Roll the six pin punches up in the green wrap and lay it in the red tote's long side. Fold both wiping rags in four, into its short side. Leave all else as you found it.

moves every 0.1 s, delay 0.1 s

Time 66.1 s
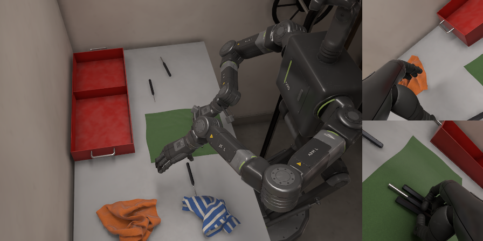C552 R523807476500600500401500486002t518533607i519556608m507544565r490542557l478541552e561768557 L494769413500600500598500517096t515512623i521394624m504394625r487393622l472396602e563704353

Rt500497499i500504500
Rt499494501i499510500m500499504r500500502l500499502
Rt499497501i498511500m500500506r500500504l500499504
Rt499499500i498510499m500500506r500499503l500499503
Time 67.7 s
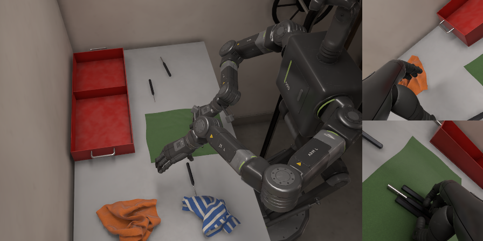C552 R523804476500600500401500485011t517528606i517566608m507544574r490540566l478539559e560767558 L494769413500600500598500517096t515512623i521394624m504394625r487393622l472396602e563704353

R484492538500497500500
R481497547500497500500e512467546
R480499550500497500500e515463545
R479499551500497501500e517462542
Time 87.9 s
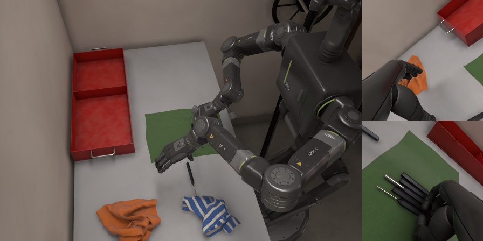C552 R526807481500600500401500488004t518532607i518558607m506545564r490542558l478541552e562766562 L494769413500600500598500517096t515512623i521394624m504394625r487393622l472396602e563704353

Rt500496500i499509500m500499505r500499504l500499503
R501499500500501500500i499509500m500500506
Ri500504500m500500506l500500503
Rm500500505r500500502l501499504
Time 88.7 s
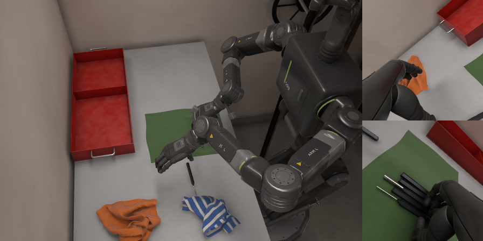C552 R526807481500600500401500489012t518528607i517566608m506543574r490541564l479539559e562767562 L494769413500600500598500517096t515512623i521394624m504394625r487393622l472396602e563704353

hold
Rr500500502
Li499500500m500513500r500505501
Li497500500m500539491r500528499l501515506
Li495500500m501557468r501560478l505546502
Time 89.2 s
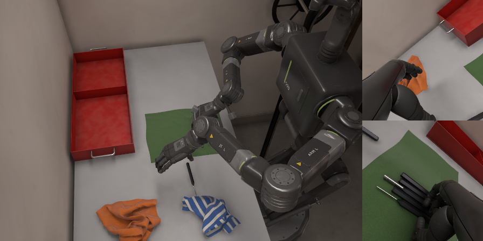C552 R526807481500600500401500489011t518528607i517566608m506543574r491541566l479539559e562767562 L494769413500600500598500517096t515512623i521394624m504401625r488396622l472396602e563704353

Ri500500499 Li495500500m502547454r502559452l507563478
Lm502523460r504535447l506548454
Ll503520458
Lm501501492r500500488l501501479
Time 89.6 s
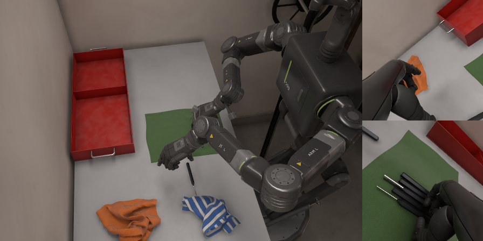C552 R526807481500600500401500489011t518528607i517566607m506543574r491541566l479539559e562767562 L494769413500600500598500517072t515512623i515395624m506456578r490460572l479463573e563704353

Lr500500497l500499493
Ri500500501 Lm500500499l500499497
Ll501500498
R500498500 L502500500t500496501i500510502l501500499
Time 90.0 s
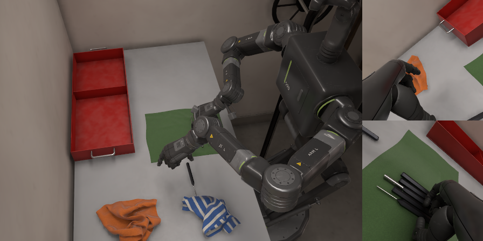C552 R526807481500600500401500489011t518528607i518566608m506543574r491541566l479539559e562767562 L494769413500600500598500517072t515512623i515395624m506456574r490460566l478461560e563704353

R500494501 L503504501t500490501i500516501
R501490501 L504507502t500489501i500516497
R501488501 L505509503t500488500i500512491
R501488501 L505508502t500490495i501511483
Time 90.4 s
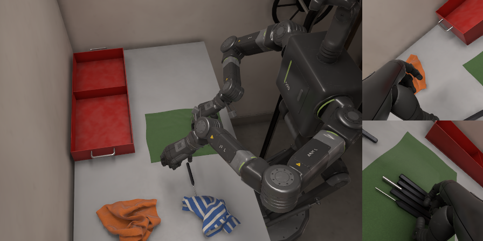C552 R526804481500600500401500489012t518528607i517566608m506543574r491541566l479539559e562766562 L495771414500600500598500517050t515500624i515414621m506456574r490460566l479461560e563706353

R501489502 L505509502500499500500t500488488i501510486
R501490504500499500500 L505509502t500488484i501510492
R502491506501498500500 L506510503t500490487i501510498
R503492509501497500500 L507511504t501489493i501505500
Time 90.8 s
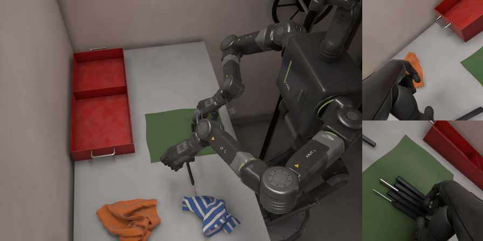C552 R527801482500600500401500488012t518528607i517566608m506543574r491541566l479539559e561764564 L497775415500600500598500518028t516485609i517427608m506456574r490460566l479461560e563708354

R504494511500496500500 L507512504t501490497i500505500
R505496513500496500500 L507512504t501490499i500504500
R505496513500496500500 L507511504500499501500t500499499i501504499m500500499r500499499l500500499
R505496514500496500500 L507511504t500505500i500501500m499500500r500499500
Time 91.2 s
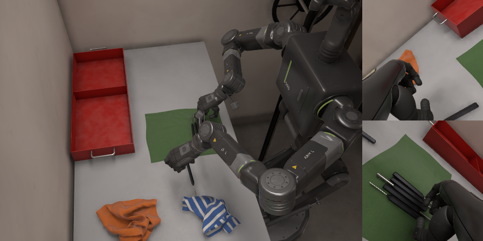C552 R528799487500600500402500482012t518528607i517566608m506543574r491541566l479539559e563760570 L500780416500600500598500519015t517474607i517433608m506456574r490460566l479461560e562711354

R505497514500496500500e506483520 L507512503t500501500i500501500m500500501
R505497514500495500500 L506512503t501497500m500500501r500500501
R504497514500495500500 L507512503
R505497514500496500500 L507512503500499500500t500498499i500503499e498503502
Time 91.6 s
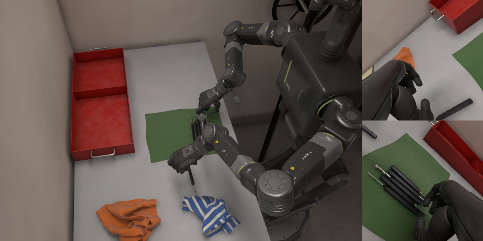C552 R530798493500600500403500476012t518528607i517566608m506543574r491541566l479539559e566753577 L502786418500600500598500519014t517475607i517434608m506456575r490460566l479461559e562715355

R505497513500496500500 L506511503t501491497i502510496m500500497r500500498l500499499e498503502
R505496513500496500500 L506511503t500499500i500501500m500500499r500500499l500500501
R505496514500496500500 L507512503t500500501i499497501m500500501r500500501l500500501
R505497514500496500500 L507512503i499494502m500500502r500500501
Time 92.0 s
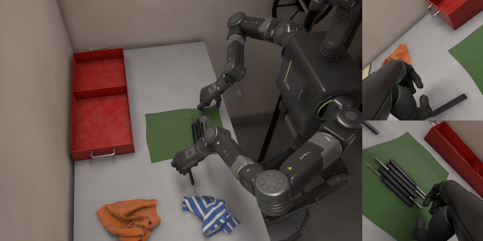C552 R532797498500600500404500471012t518528607i517566608m506543574r491541566l479539559e570747584 L504791419500600500598500520010t517471606i518437607m506457573r490460565l479461560e561717356

R504497514500496500500 L507512503m500500501
R504496513500495500500 L507512503500499500500
R505496513500495500500 L507512503
R505497513500496500500 L506511503
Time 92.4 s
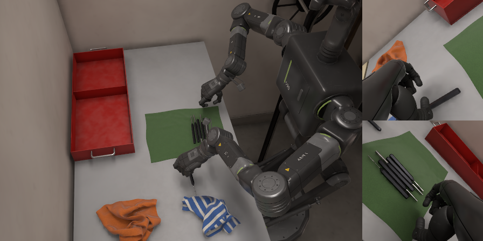C552 R534796504500600500407500464012t518528607i517566608m506543574r491541566l479539559e575738590 L507796420500600500598500521012t517472607i518434608m506457574r490460566l478461560e561720357

R504497513499496500500 L506512503
R503497511499496500500 L505510503
R502498506500498500500 L504506501
hold
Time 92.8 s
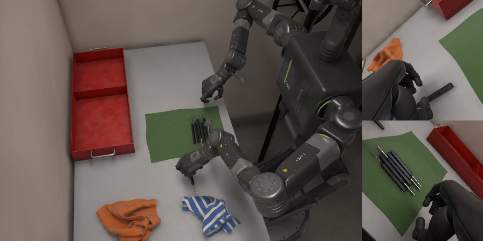C552 R535795509500600500408500460012t518528607i517566608m506543574r491541566l479539559e579731593 L509800422500600500598500521012t517472607i518434608m506457574r490460566l478461560e560723358

hold
L500499499
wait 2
L500505499
L500512499e498504503
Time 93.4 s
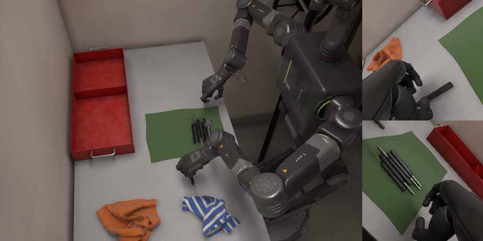C552 R535795509500600500408500460012t518528607i517566608m506543574r491541566l479539559e579731593 L509800422500600500598500521012t517472607i518434608m506457574r490460566l478461560e560724358

L500517499
L500516499
L500514499
L501512499
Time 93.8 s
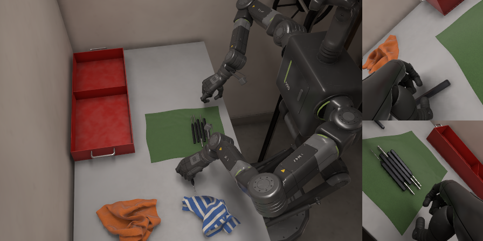C552 R535795509500600500408500460012t518528607i517566608m506543574r491541566l479539559e579731593 L509807422500600500598500521012t517472607i518434608m506457574r490460566l478461560e560727359

L500509499
L501507500
hold
L500501499
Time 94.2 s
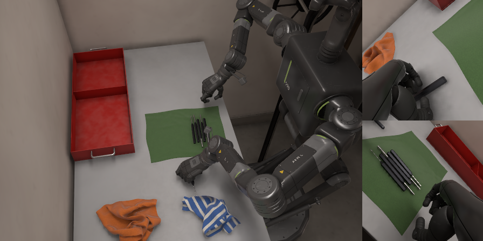C552 R535795509500600500408500460012t518528607i517566608m506543574r491541566l479539559e579731593 L509810422500600500598500521012t517472607i518434608m506457574r490460566l478461560e560729360

hold
hold
L501499499
Lt500495500i500505501
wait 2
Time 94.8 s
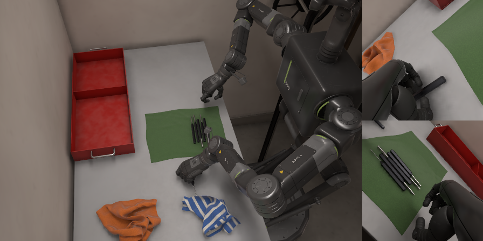C552 R535795509500600500408500460012t518528607i517566608m506543574r491541566l479539559e579731593 L508810422500600500598500521009t517470607i518436608m506457574r490460566l478461560e560729360

Lt500498500i501506500
Lt500498500i501506500
Li501506500
Lt500501499i500501499
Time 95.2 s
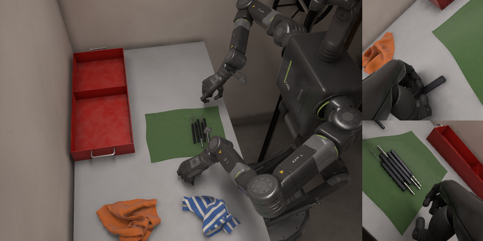C552 R535795509500600500408500460012t518528607i517566608m506543574r491541566l479539559e579731593 L508810422500600500598500521003t517467607i519442609m506457574r490460566l478461560e560729360

Lt500499498i500502498m500500498r500500499l500500499
Lt501497498i501503498m500500497r500500497l501500497
Lt501496498i501504498m500500497
Lm500500497r500500497l501499497
Lt500497499i500504498m500500497r500500497l501500497
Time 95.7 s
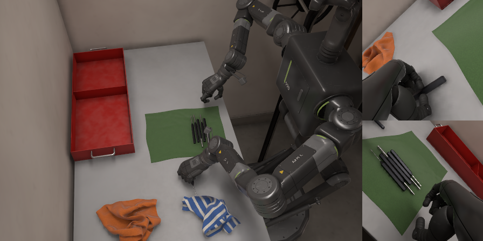C552 R535795509500600500408500460012t518528607i517566608m506543574r491541566l479539559e579731593 L509810422500600500598500521002t518466606i519443608m506457571r490460563l479461557e560729360

Lm500500497
Lm500500497r500500497l500500498
hold
R500499500 Lm500500497r500499498l500499498
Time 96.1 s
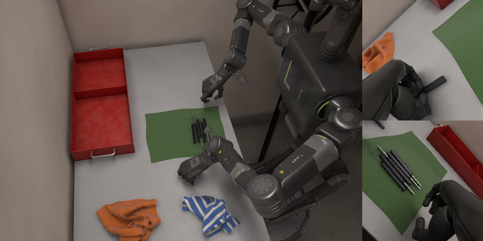C552 R535795509500600500408500460012t518528607i517566608m506543574r491541566l479539559e579731593 L509810422500600500598500521001t518466606i518443608m506456568r490460560l479461554e560729360

R500500503 L500496499
R499500506 L500492499
R498500507500501500500 L500489499i501505499m500499499r499499499l500499499
R497500507 L501488500
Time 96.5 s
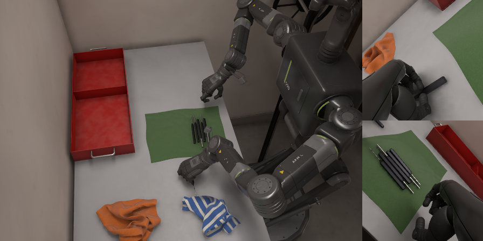C552 R534795510500600500408500460012t518528607i517566608m506543574r491541566l479539559e580729594 L508809422500600500598500521001t518466606i519443608m506456565r490459559l479460553e560728359

R497501508 L501489500e499491499
R497501508 L501489502
R497501510500501500500 L500489509
R496501511 L500490518
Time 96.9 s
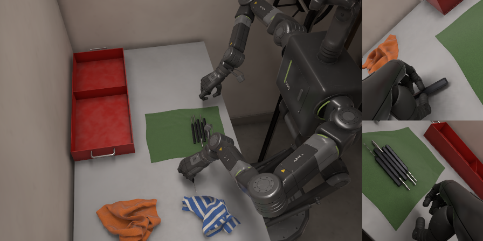C552 R533796514500600500408500461012t518528607i517566608m506543574r491541566l479539559e582725595 L509804422500600500598500521001t518466606i519444609m506455565r490458558l479459552e559725359

R495501513500502500500 L500492528500502500500
R495501514 L500494536e482501527
R495501514 L500496540500503500500e482502529
R495500514500501500500 L500495539e483503531
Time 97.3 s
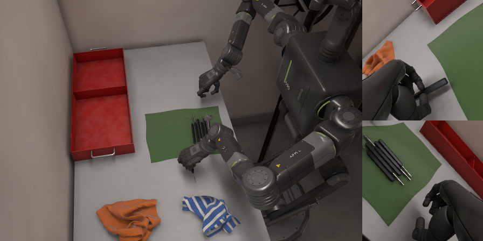C552 R531797519500600500407500463012t518528607i517566608m506543574r491541566l479539559e584720597 L509802435500600500598500519001t518466606i519444609m506455565r490458558l479459552e553726369

R495500514 L501495539501502500500e485503531
R496500513500501500500 L501496538501502500500
R497500510 L500497536500503500500
R498500506500501500500 L500499535
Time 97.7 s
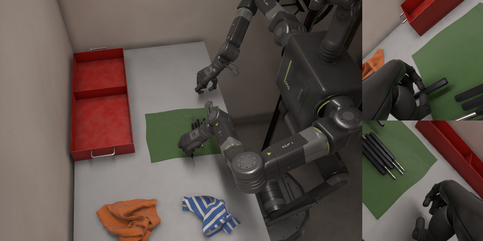C552 R529797525500600500407500464012t518528607i517566608m506543574r491541566l479539559e586716598 L509801451500600500599500516001t518466606i519444609m506455565r490458558l479459552e548728381

R499499503 L500501533500502500500
L501503531501502500500e493504529
L501503530501503500500
L501503531
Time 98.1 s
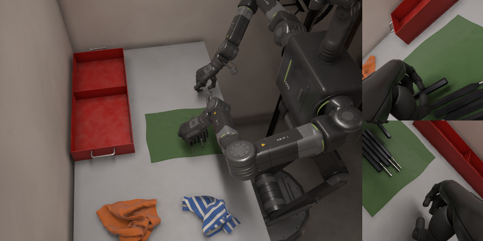C552 R529797527500600499406500465012t518528607i517566608m506543574r491541566l479539559e586715598 L509801464500600500599500513001t518466606i519444609m506455565r490458558l479459552e545730393

L501504529500502500500
L500505525500502501500e500513523
L500506515e502515514
L500508506t500497499i501505497r500499499e504516506
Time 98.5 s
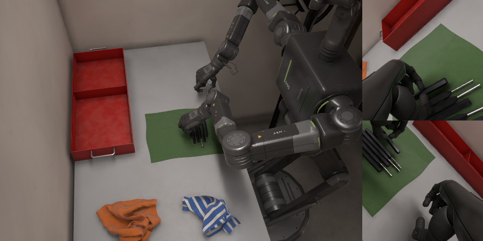C552 R529798527500600499406500465012t518528607i517566608m506543574r491541566l479539559e586715598 L509804476500600500600500510001t518466606i519444609m506455565r490458558l479459552e545735402

L501508500e504513502
L501507499e504512501
L500504499e503508501
hold
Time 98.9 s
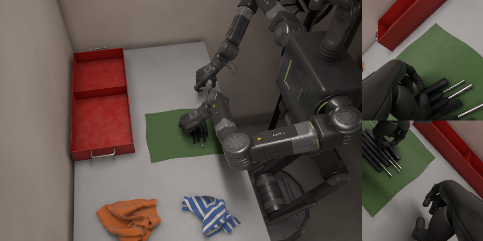C552 R529797527500600500406500465012t518528607i517566608m506543574r491541566l479539559e586715598 L509807476500600500600500510001t518466607i519444609m506455565r490458557l479459552e547739402

hold
L501499499
hold
hold
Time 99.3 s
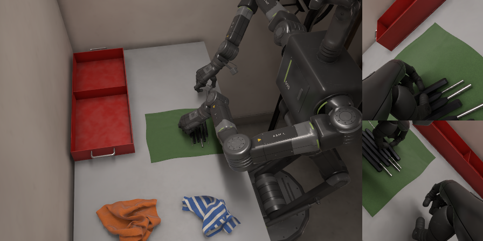C552 R529798527500600499406500465012t518528607i517566608m506543574r491541566l479539559e586715598 L509807476500600500600500510001t518466607i519444609m506455565r490458557l479459552e547739402

hold
R500499498
hold
hold
R500499499
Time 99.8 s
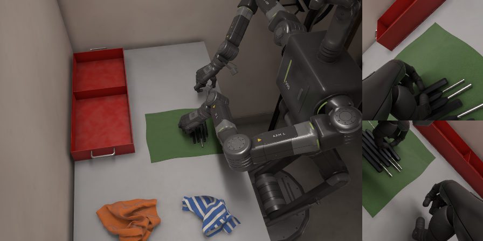C552 R528798526500600499406500465012t518528607i517566608m506543574r491541566l479539559e586716598 L509807476500600500600500510001t518466607i519444609m506455565r490458557l479459552e547739402

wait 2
Lt500498499i500502498
Lt500500499i500501500
Lt500501500i500499500
Lt500502500i500498500
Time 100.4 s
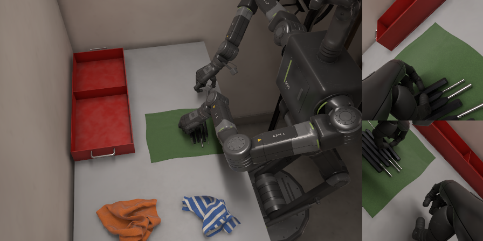C552 R528798526500600499406500465012t518528607i517566608m506543574r491541566l479539559e586716598 L509807476500600500600500510002t518467607i519444609m506455565r490458557l479459552e547739402

Lt500503500i500497499
Lt500503500i500497500
Lt500507502i499491500m500501504r500502502l500501502
Lt500504500m500500506r500502504l500501504
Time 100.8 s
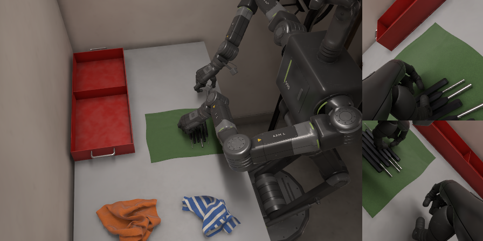C552 R528798526500600499406500465012t518528607i517566608m506543574r491541566l479539559e586716598 L509807476500600500600500510007t518470607i519441608m506455565r490458557l478459552e547739402

Lt500501499m500500506r500503504l500501503
Lt499499499i499499499m500500505r500500506
Lm500501504r500500504l500500502
Lr500499503
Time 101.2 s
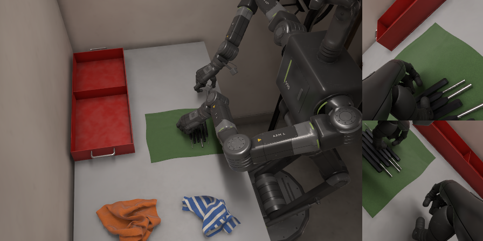C552 R528798526500600499406500465012t518528607i517566608m506543574r491541566l479539559e586716598 L509807476500600500600500510012t517472606i518434608m506456572r490460563l478460555e547739402

Lr500500502
Ll501500502
hold
L500498499
L501492499l500500501e501503499
L501486498l500501501e502506496
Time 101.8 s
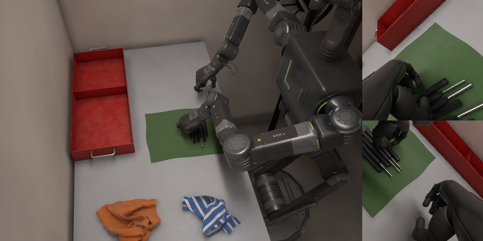C552 R528798526500600499406500465012t518528607i517566608m506543574r491541566l479539559e586716598 L509807476500600500600500510011t517472606i517434607m506457574r490460566l479460559e547740402

R501498497 L505482495e502503492
R502498495 L511482490500501500500
R504498490 L521485484500502500500
R506499486 L530489478500503500500
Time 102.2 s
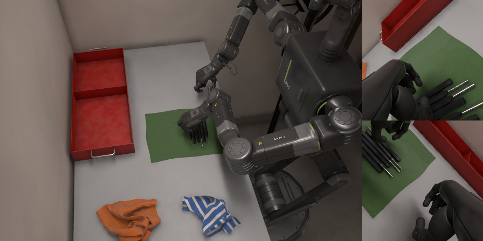C552 R529797525500600499406500465012t518528607i517566608m506543574r491541566l479539559e586717597 L512800474499600500600501509011t517472606i517434607m506457574r490460566l478461559e548740396

R507498483 L534491475500504500500
R507498483 L535492474500504499500e506495472
R508499481 L534494477500504499500e506496476
R508499479501501500500 L533497480499504499500e506498480
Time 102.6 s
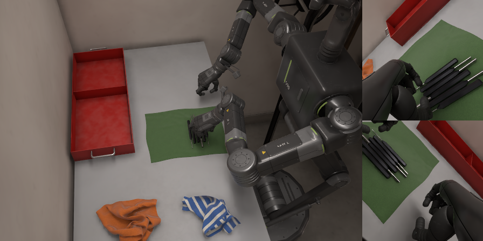C552 R531797519500600500406500465012t518528607i517566608m506543574r491541566l479539559e583723596 L525797464500600501600500504011t517472606i517434607m506457574r490460566l478461559e550738384

R509500476 L531500483499504500500e507502483
R509499474500501500500 L530501484500503500500e506500485
R509501474 L530502485500503499500e504497487
R507502476 L528502486500503499500e503496489
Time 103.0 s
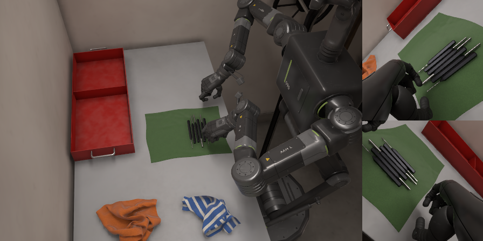C552 R534797509500600500406500466012t518528607i517566608m506543574r491541566l479539559e578735592 L538797457499600500600501499011t517472606i517434607m506457574r490460566l478461559e553738378

R504501484 L518501491
L508500496500501500500
hold
hold
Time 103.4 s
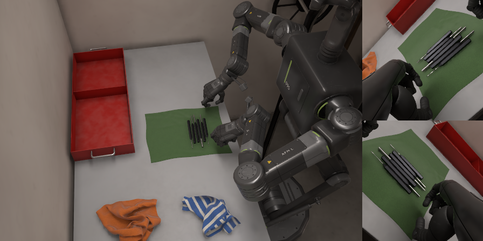C552 R536798504500600500406500466012t518528607i517566608m506543574r491541566l479539559e576739590 L544797454500600500600500496011t517472606i517434607m506457574r490460566l478461559e553738376

hold
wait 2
Lt501503504i499496506m500500504r500500501
Lt501513514i498484515m499496521r500502512l501501504
Lt501525518i500469517m498475543r498488541l501499526
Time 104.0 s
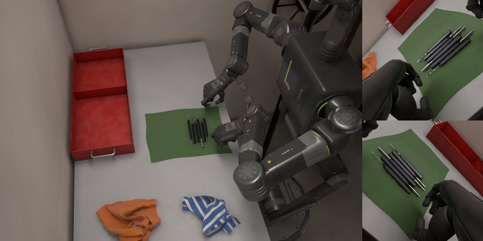C552 R536798504500600500406500466012t518528607i517566608m506543574r491541566l479539559e576739590 L544797454500600500600500496014t517474609i517432611m507457576r490460567l479461560e553738376

Lt500532512i502466509m498451544r495457553l497476546
Lt500527504i505480502m499442529r497434540l492441540
Lt497515499i505491498m500466510r499451516l492438517
Lt497507498m500481500r502471500l497461498
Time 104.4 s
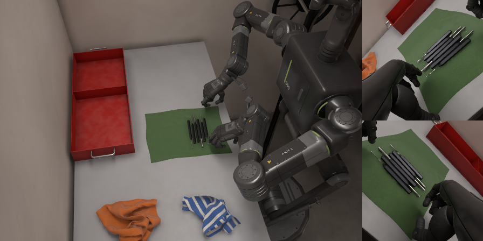C552 R536798504500600500406500466012t518528607i517566608m506543574r491541566l479539559e576739590 L544797454500600500600500496093t518508624i519396625m504405626r486411623l474423611e553738376

Lm500493499r501489498l500485493
Li500497499l500494497
Lt500501500
Rt500498504i499503505m500500504r500499500 Lm500499500
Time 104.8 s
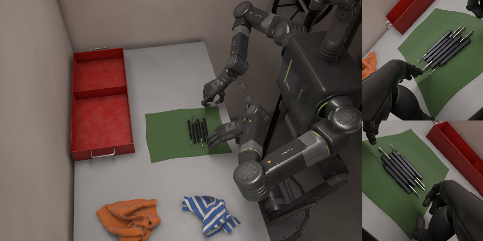C552 R536798504500600500406500466012t518528607i517566608m506543574r491541566l479539559e576739590 L544797454500600500600500496096t515512623i521397625m504394625r487394621l472396603e553738376

Rt500489513i498514514m499504521r500498511l500500502
Rt499474517i501529516m498525542r498508537l501499523
Rt499469513i504532510m498550545r496541553l497520545
Rt500472504i505523502m499557529r497559543l491554543
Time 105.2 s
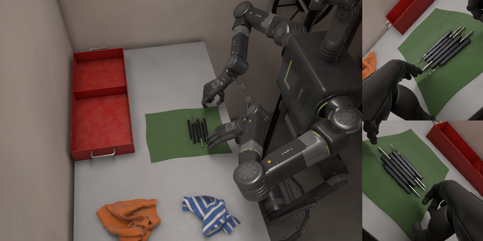C552 R536798504500600500406500466046t517511622i517589625m505554607r490541591l480536573e576739590 L544797454500600500600500496096t515512623i521396625m504394625r487393621l472396602e553738376

Rt499485499m500535509r499553519l492560522
Rt498492498i501504499m500519500r501531502l496545499
Rr500514498l501517494
Rr500507498l501508496
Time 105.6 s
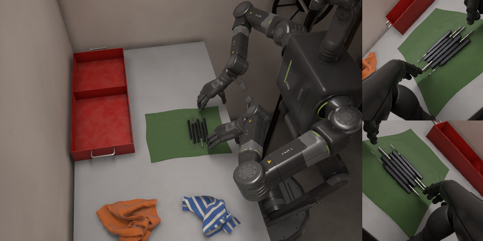C552 R536798504500600500406500466096t516489623i521606624m504603625r488602623l472599605e576739590 L544797454500600500600500496096t515512623i521396625m504394625r487393621l472396602e553738376

Rm500502500
hold
hold
hold
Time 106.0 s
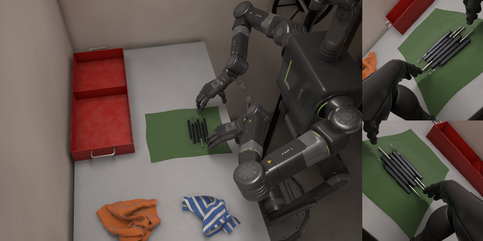C552 R536798504500600500406500466096t515488623i521606624m504606625r487607621l472604602e576739590 L544797454500600500600500496096t515512623i521396625m504394625r487393621l472396602e553738376

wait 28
R501500499t500509501i500492501m500496500r500496500l500498501 L500500499t500492501i500503500m500504500r500504500l500502501
Rt500514501i500487501m500491500r500490500l500494503 L500501499t500487501i500509500m500509500r500510500l500506503
R502501499t500516501i500485501m500488500r500487500l500491505 L500502499t500485501i500511500m500512500r500513500l501508504
R502501499t500514500i500487500m500488500r500487500l500489505 L501502499t500487500i500508499m500512500r500512500
R502501499t500514500i500487500m500488500r500487500l500488503 L501502499t500487500i500509499m500512500r500513500l500505502
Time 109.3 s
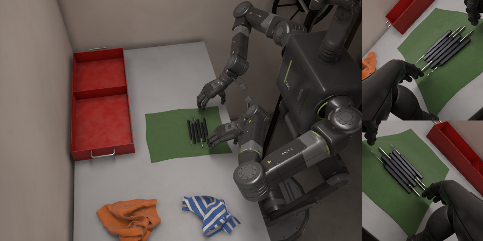C552 R536798504500600500406500466076t515503624i521592625m504596625r487595621l473595607e576740590 L544798454500600500600500496078t515498624i521407626m504404625r488405621l472402606e553738376

R501501499t500513500i500488500m500488500r500487500l500490502 L501502499t500486500i500512500m500512500r500513500l500507503
R500501499t500513500i500488500m500488500r500488500l500489500 L500502499t500485500i500513500m500512500r500512500l500508502
R500502499t500510500i500489500m500488500r500488500l500490500 L500502499t500489500i500513500m500512500r500512500l500512502
R500502499t500502500i500495500m500488500r500490500l500490500 Lt500498500i500511500m500512500r500511500l500513500
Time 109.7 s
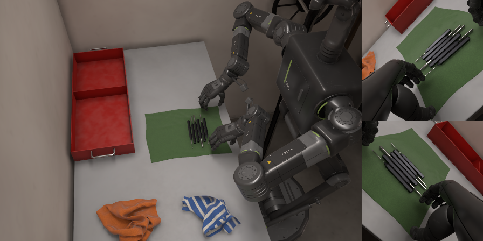C552 R536799504500600500406500466045t515518624i521576625m504581625r487579621l473580609e577740590 L544799454500600500600500496047t515482624i521420625m504419625r488420621l473412609e554739376

R501502499t500501500i500496500m500495500r500495500l500496500 L501501499t500499500i500505500m500505500r500505500l500512500
R501501499t500502500m500495500r500497500l500497500 L501502499t500498500i500504500m500505500r500503500l500504500
R501501500 Lr500501500l500505500
R500502500t500503500i500498500m500498500 L500502499m500502500l500503500
